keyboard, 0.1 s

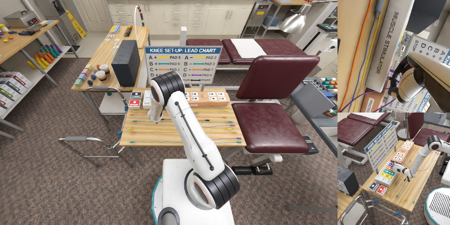R 44 777 692, 81 34 48, -50 -2 87, 0, tips 24 54 155, 26 78 156, 9 64 89, -14 62 80, -31 59 72. Base. Head 0 54. Camera 864, 0 81 58, 100 0 0

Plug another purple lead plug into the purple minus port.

> d1 f1 w1
